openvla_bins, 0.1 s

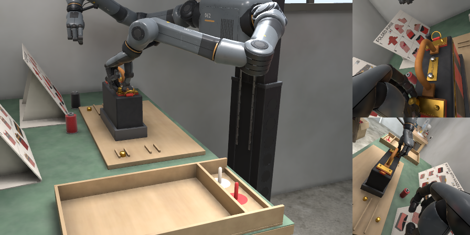R -404 -306 1622, -1 95 33, 12 32 -94, 9, tips 17 29 107, 25 64 109, 6 44 75, -13 40 67. L -187 -103 1313, -1 95 32, 88 16 -45, 9, tips 17 -35 123, 25 -62 124, 6 -59 124, -13 -42 57. Base. Camera 519, 1 -95 -32

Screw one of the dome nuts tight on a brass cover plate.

128 128 128 128 128 128 23 128 128 128 128 128 128 128 128 128 128 128 128 128 128 128 128 128 128 0 128 128 128 128 128 129 128 128 128 128 128 128 128 128 128
